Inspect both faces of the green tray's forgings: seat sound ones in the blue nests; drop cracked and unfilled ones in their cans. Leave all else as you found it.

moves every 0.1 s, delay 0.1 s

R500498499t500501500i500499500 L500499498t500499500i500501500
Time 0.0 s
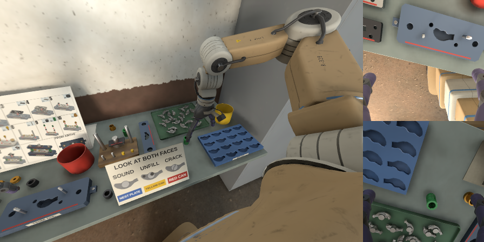C542 R521602348500600500421500438126t500426646i500574647e572515339 L379587271500600500579500562126t500575646i500426647e390505218 E462542

R499492498500498500500t500512500i500488500 L504498497500495500500t500488500i500512500
R498483496500496500500 L510496495500487500500
R492473490500487500500t500510499i500490499 L519493492500475500500t500490500i500511500e501495495
R485467484500475500500t500507499i500490499e486474491 L527490489500464500500t500493500i500511500e502491492
R478467478500464500500t500506500i500489500e479469488 L531488488500458500500t500494500i500511500e504488491
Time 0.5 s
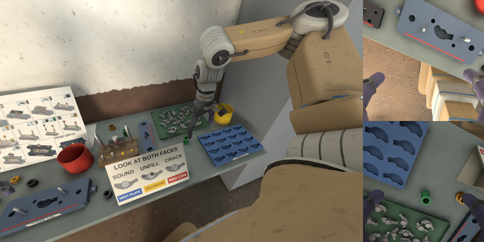C542 R518593344500600500434500425102t500440646i500559647e570509336 L386585268500600500555500583103t500560646i500441647e390503215 E462542

R474471474500457500500t500506500i500488500e475472488 L531489488500457500500t500495500i500511500e504489492
R472478472500453500500t500506500i500488500e473478490 L531490488500457499500t500494500i500511500e506488493
R471483472500452500500t500507500i500488500 L531489488500458499500t500493500i500511500e504491494
R472490472500452500500t500508500i500488500 L530489489500459499500t500492500i500511500e506490495
R472494472500452500500t500508500i500488500 L529490489500460499500t500492500i500512500e507490496
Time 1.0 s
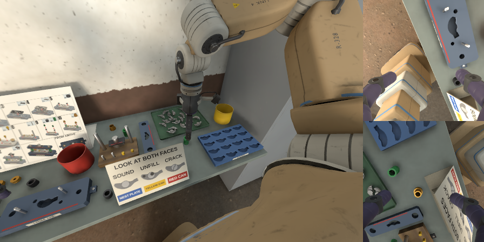C542 R504583331500600501510501401074t500450646i500541647e557497331 L402580263499600501484499599075t500550646i500458647e392497210 E462542

R474502474500455500500t500508500i500488500e470499498 L527491490499464499500t500492500i500512500
R475511476499459500500t500508500i500495500 L525491490499467499500t500492500i500511500
R482518482499469500500t500509500i500495500 L520493492500472500500t500492500i500505500
R489520489500481501500t500512500i500496500 L515494494500478500500t500489500i500504500
R496515494500492501500t500501500i500498500 L510496496500487500500t500492500e504496500
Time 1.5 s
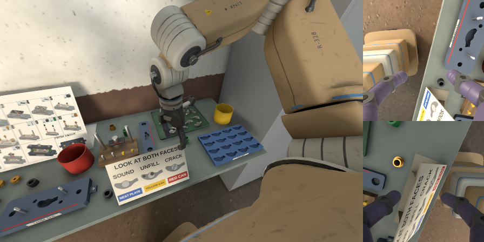C542 R493589321501600501567500425049t500465646i500530647e543499331 L413576260499600500436499577049t500537647i500471647e394494209 E462542

R500507497t500503499i500492498 L506497498500494499500t500497499i500507498e504496500
Rt500505500i500499500 Lt500495500i500501500
Rt500506500i500495499 Lt500495499i500505499
R501499500500500500500t500509499i500490498 Lt500497500i500497500
Rt500501500i500502500 Lt500499500
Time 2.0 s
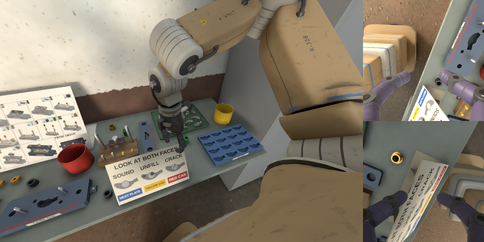C542 R493591321500600500568500427034t500472646i500523645e543500332 L414576259500600500432500573037t500529646i500475646e395493208 E462542

Ri500505501
Rt500498501 L501498498
hold
L501498498
hold
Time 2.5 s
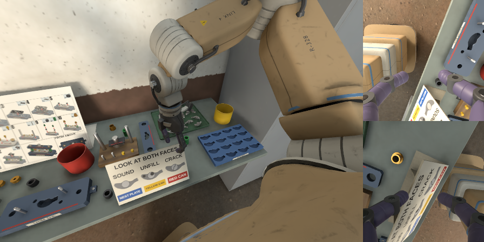C542 R493591321500600500568500427039t500472646i500527646e543500332 L414576259500600500432500573040t500528646i500472646e395493208 E462542

hold
B500500499
B502498494
B504495485
B507491474
B510488464
B513484453
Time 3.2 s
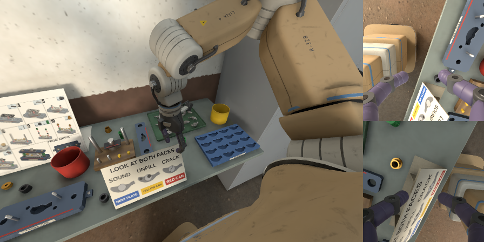C542 R493591321500600500568500427039t500472646i500527646e543500332 L414576259500600501432500573040t500528646i500472646e395493209 E462542

B514482445
B516479437
B518476429
B520474425
B521473419
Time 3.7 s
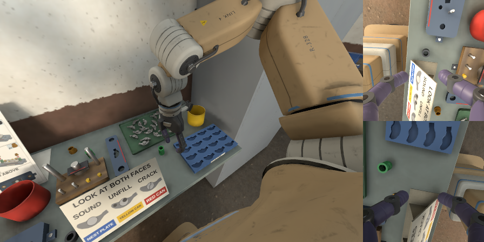C542 R493591321500600500568500427039t500472646i500527646e546500333 L414576259500600500432500573040t500528646i500472646e395493214 E462542

B521472418
B521471416
B521471417
B521472417
B521473420
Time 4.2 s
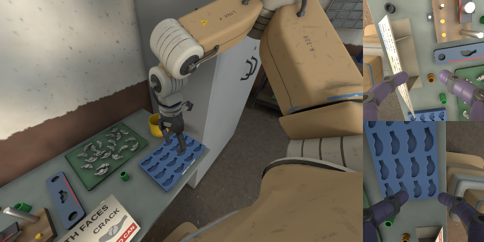C542 R493591321500600500568500427039t500472646i500527646e546500332 L414576259500600500432500573040t500528646i500472646e395493213 E462542

B519475425
B517477432
B516479438
B515482445
L500499499500500500500 B512485454
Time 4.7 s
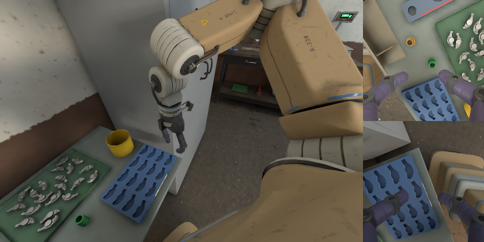C542 R493591321500600500568500427039t500472646i500527646e545500332 L414576259500600500432500573040t500528646i500472646e395493211 E462542

B509488465
B507491476
B504495486
hold
hold
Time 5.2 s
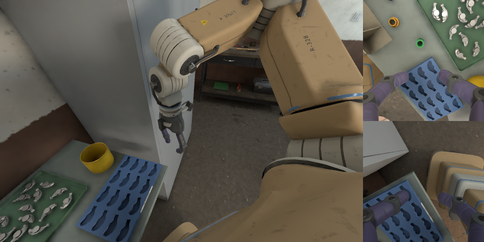C542 R493591320500600500568500427039t500472646i500527646e542500331 L414576259500600500432500573040t500528646i500472646e395493208 E462542

hold
R500499499
hold
hold
hold
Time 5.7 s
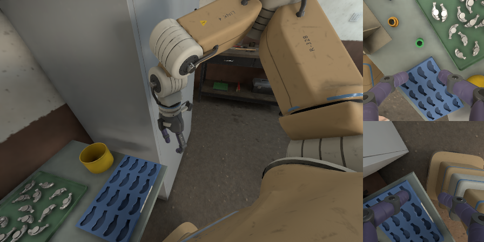C542 R493591321500600500568500427039t500472646i500527646e542500332 L414576259500600500432500573040t500528646i500472646e395493208 E462542

E501500
E514501
E540503
E574506
E607509
E633512
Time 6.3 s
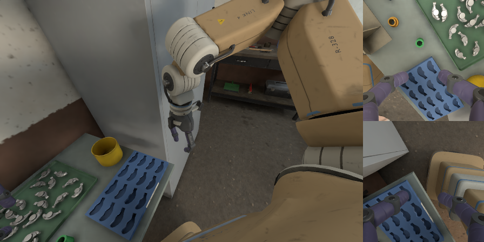C543 R509591321500600500554500416039t500472646i500527646e560499323 L421575274500600500446500584040t500528646i500472646e393493227 E472542

E646513
E646513
E633512
E608509
E573506
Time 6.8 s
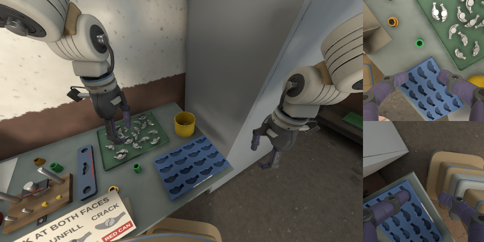C546 R567589293500600500485500401039t500472646i500527646e607498261 L470574316500600500515500599040t500528646i500472646e418491300 E514546

hold
hold
hold
hold
hold
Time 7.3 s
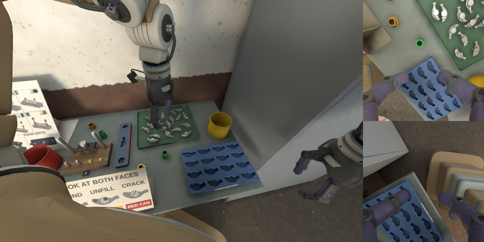C547 R578589280500600500467500406039t500472646i500527646e611498241 L487574321500600500533500594040t500528646i500472646e433491314 E525547

hold
L499500500500501500500t500499500
L499506504500507500500t500495500i500504500
L498514509500514500500
L497525515500524500500t500497500i500504500
L496534521500532499500t500497499i500503499
L496541526500538499500t500494498i500508498
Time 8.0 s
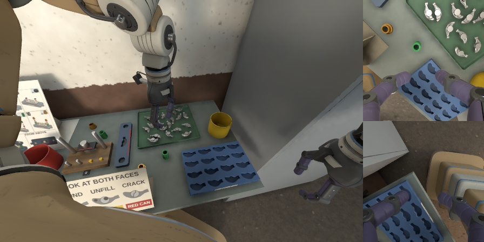C547 R578589280500600500467500406039t500472646i500527646e611498241 L486582326500600499556501583032t500524646i500476646e434496319 E525547

L496543527501541499500t500498500i500502500
L495544528502542500500t500497499i500505499
L495546528501542499500t500504501i500497501e507534518
L496543525501538499500i500497501e504538518
L496540523501535499500e504539516
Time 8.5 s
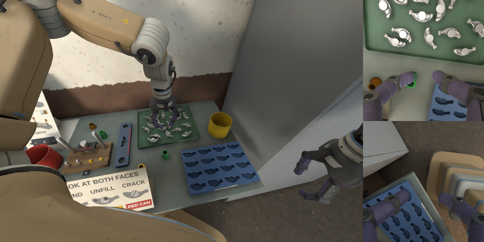C547 R578589279500600500467500406039t500472646i500527646e611498240 L484605340500600499597500526025t500521645i500479645e437512327 E525547

L497532517501526500500e506528510
L498522510501516500500e506517505
L499511504501508499500e503508502
L500502500501503499500e500503501
Le501503501
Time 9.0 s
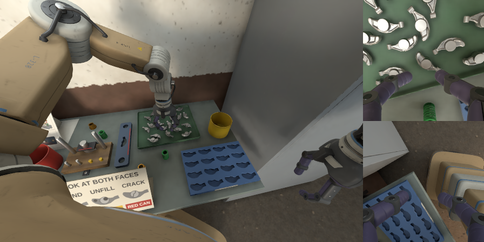C547 R578589279500600500467500406039t500472646i500527646e611498240 L483618347500600499600500492030t500524646i500477646e439519330 E525547

hold
hold
hold
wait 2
L501498499
hold
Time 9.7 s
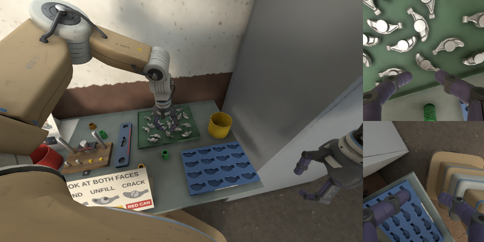C547 R578589279500600500467500406039t500472646i500527646e611498240 L483618347500600500600500492030t500524646i500477646e439520330 E525547

hold
hold
L499508501500501500500
L499517504500502500500e504518504
L500519503e502522505
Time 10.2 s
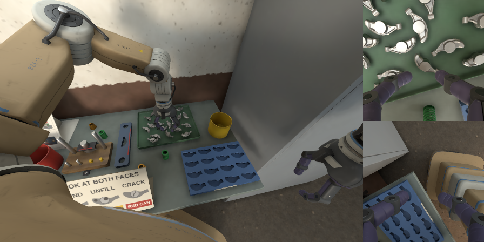C547 R578589279500600500467500406039t500472646i500527646e611498240 L483621348500600500600500490030t500524646i500477646e440523331 E525547

L500515500e503514503
L499510499e502509502
L499507498t500496500i500504500e503506501
L500503499
L500502499t500496500i500504500
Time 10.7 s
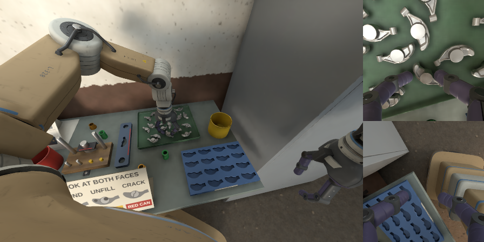C547 R578589279500600500467500406039t500472646i500527646e611498240 L483627348500600500600500490025t500521646i500479646e440528332 E525547

Lt500496500i500504500
Lt500496500i500504500
Lt500499500i500501500
Lt500496499i500507498
R499499499501500501500 L500497499t500492497i500513495
R497500501503501505500 L500490499t500490496i500516494
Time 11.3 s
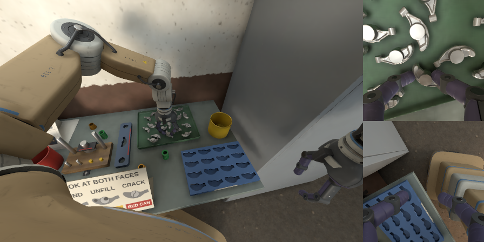C547 R578589279500600500467500406039t500472646i500527646e611498240 L483628348500600500600500490020t500518646i500482646e440528332 E525547

R494502502506502510500 L500482498
R490505504510502518500 L502476496499499498500t500489496i500516494
R486507506513503524500 L505473493497496495500
R483510508515503529500 L509470486493490490500
R482511509516504532500 L514468480489485485500
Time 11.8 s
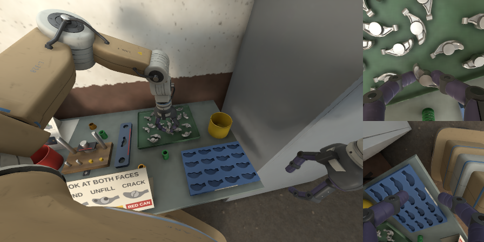C547 R572592283473595515462504407039t500472646i500527646e627512229 L485618346505600497600495494018t500517646i500483646e434523331 E525547

R481510509516504533500 L517467476485482482500
R481510510516504533500e521553466 L519468474481480480500
R481511510515503533500 L520470473479480481500
R481512510515503533500 L520472473478481482500
R482511510514502531500 L519475475478483483500
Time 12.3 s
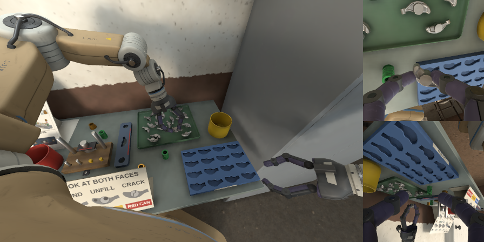C547 R561597289428558539455503411039t500472646i500527646e637538214 L496601334540589477589468532018t500517646i500483646e416527329 E525547

R484510509513502528500 L517479477478486485500
R487509506511502522500 L513483482482490489500
R490506503508501516500 L509488487488493492500
R494502501504501509500 L504493493494496495500
hold
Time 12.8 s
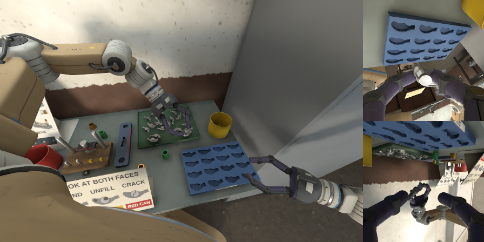C547 R555601293414519548451500413039t500472646i500527646e635554215 L503592324562569464573465559018t500517646i500483646e407534326 E525547

R499499499 L500499498499500500500
hold
L500499499
hold
hold
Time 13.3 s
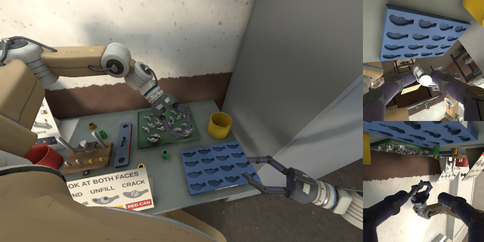C547 R554601293414518548451500413039t500472646i500527646e635555215 L503592324563568463572466560018t500517646i500483646e408534327 E525547

R499498499
R498497499
hold
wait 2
L501503498501498505500
L502508496503496511500
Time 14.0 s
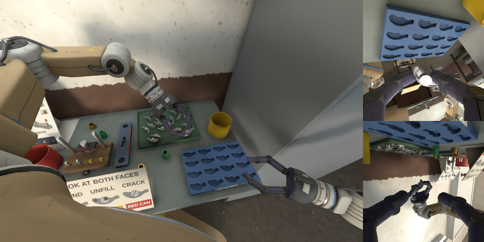C547 R554600293414518548451500413039t500472646i500527646e635554215 L504592324563569463572466560018t500517646i500483646e409534327 E525547

L504515495506494519500e530484509
L505521494508492525500e544479511
L506525492510489530500
R500499498 L506527492511487531500
L507526493512487528500
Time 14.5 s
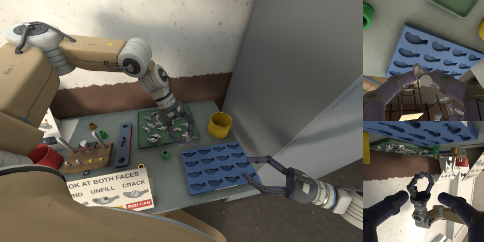C547 R554600293414518548451500413039t500472646i500527646e635555215 L505605322529594482571491569018t500517646i500483646e432525331 E525547

L506524494513488525500
L504518494511491520500
L502513495508494513500
L500507497504497507500
hold
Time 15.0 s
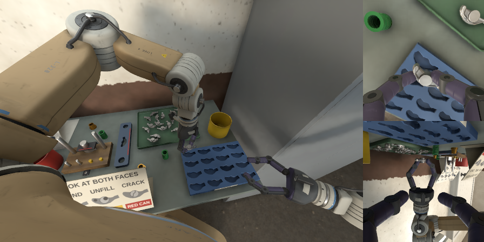C547 R554600293414517548451500413039t500472646i500527646e635554215 L507615320501600500562500578018t500517646i500483646e458524328 E525547

hold
hold
hold
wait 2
L498499500
hold
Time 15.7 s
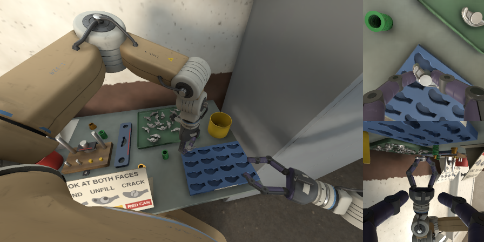C547 R554600293414518548451500413039t500472646i500527646e635554215 L507615320500600500562500578018t500517646i500483646e458524328 E525547

hold
hold
L498508499
L497516498
R499499500 L497518498
L498514499
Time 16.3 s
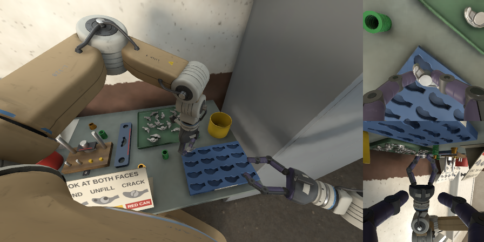C547 R554600293414518548451500413039t500472646i500527646e635554215 L506619320500600500562500578018t500517646i500483646e459528329 E525547

L499510499
L499507499t500492497i500512496
L499504499t500497499i500504499
L498502499t500501500i500499500
Lt500503500i500497500
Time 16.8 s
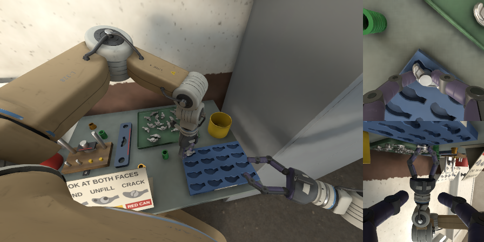C547 R554600293414518548451500413039t500472646i500527646e635554215 L506624320500600500562500578019t500518646i500482646e460530329 E525547

Lt500504500i500496500
L499499500
L499499500500499500500t500503500
hold
Li500499500
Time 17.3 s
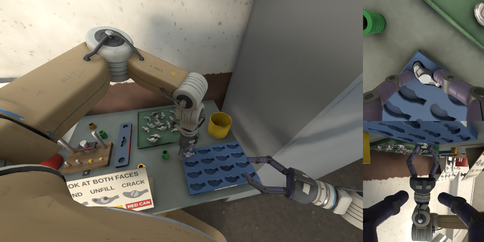C547 R554600293414518548451500413039t500472646i500527646e635554215 L506624320500600500562500579029t500523646i500478647e460531329 E525547

L499498499
L498491499i500499500
L498484501500499500500i500501500
L495480510500492500500t500496499i500506498
L492481520500484500500t500500501i500501500e488485501
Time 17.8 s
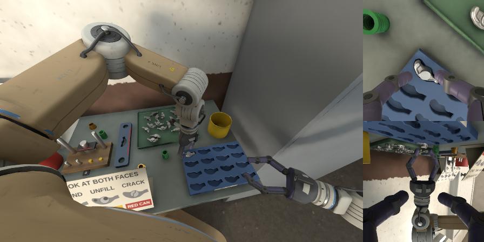C547 R554600293414517548451500413039t500472646i500527646e635554215 L506619322500600500558500581027t500523646i500479646e458527329 E525547

L487485531500475500500t500497499i500504499e485484501
L485489541500467500500t500501500i500498501e484489502
L483493546500463500500
L483497546500463500500
L483501543501466500500
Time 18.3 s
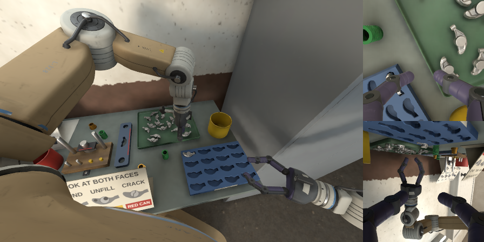C547 R554600293414518548451500413039t500472646i500527646e635555215 L499615342500600499505501600026t500522646i500479646e450524330 E525547

L486505537501470500500
L489508527501477500500
L492509517501485500500
L495506508
L498501502
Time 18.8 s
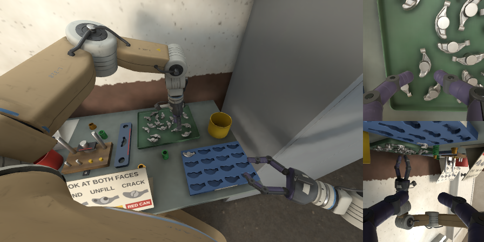C547 R554600293414518548451500413039t500472646i500527646e635554215 L494619355500600500470500596027t500522646i500479647e450529331 E525547

hold
L500498498500500500500
hold
L499499499
L498501499
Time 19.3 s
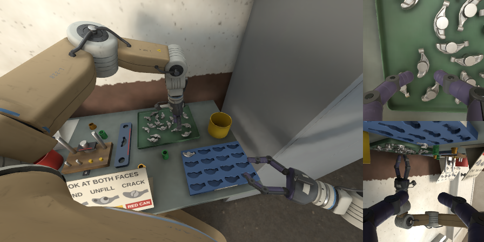C547 R554600293414518548451500413039t500472646i500527646e635555215 L494619355500600500470500596027t500522646i500479647e450529331 E525547

L498507498
L499514498500499500500
L499516499
L499514499
L499510499
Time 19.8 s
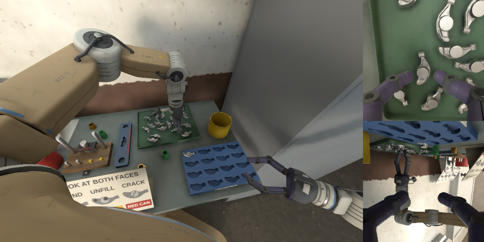C547 R554600293414518548451500413039t500472646i500527646e635554215 L494625355500600500470500595027t500522646i500479647e451533331 E525547

L499507499t500496500i500505500
L499504499
L499502499t500496500i500505500
Lt500496500i500505500
Lt500501500i500501500
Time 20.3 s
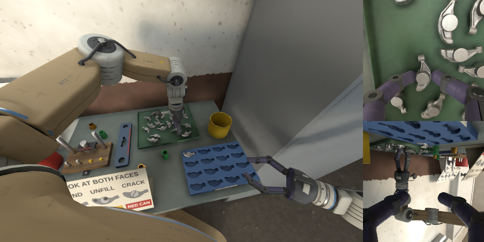C547 R554600293414518548451500413039t500472646i500527646e635554215 L494628355500600500470500595018t500518646i500483647e451535331 E525547

Lt500497499i500506498
Lt500493497i500512495
L499497499t500489496i500516493
L499490499
L499482499500501499500
L500477497500504498500
